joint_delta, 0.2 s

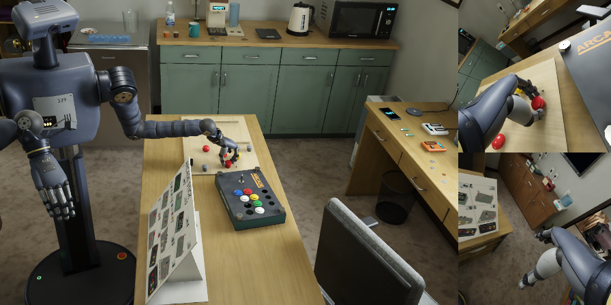R joints 85 29 -70 116 59 -94 65, 500 -34 352, 0 0 -100, 97 26 0, 96, tips 15 -12 123, 21 106 124, 4 106 125, -13 107 122, -28 104 102. L joints -30 10 69 106 10 -72 39, 68 674 38, 0 0 -100, 11 -99 0, 28, tips 15 -25 124, 24 -68 125, 6 -67 125, -10 -40 62, -21 -39 56. Torso joints 769. Base. Camera 1470 -32 1130, -74 38 -55, 41 91 7

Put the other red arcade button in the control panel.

Rt500500500 L500500500500500500500485t502485496i499507498m500507497r500500497l501500498 B500500500
